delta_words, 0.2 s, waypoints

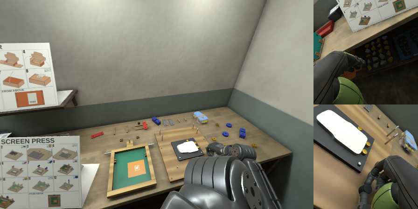R 305 598 396, 0 100 3, -24 -3 97, 5, tips 18 32 106, 19 60 108, 6 45 64, -10 42 57, -21 41 52. L -461 450 -198, 1 100 0, 49 0 -87, 96, tips 15 12 123, 21 -106 124, 4 -106 125, -13 -107 122, -28 -104 102. Base. Head -54 31. Camera 1419, 0 52 85, 100 0 0

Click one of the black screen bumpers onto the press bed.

R down 8 near 2 tipaway 0 close 5t503525484i506475481m500500499r500501499l500500500 L near 1 tipaway 0 B500500500 E502500
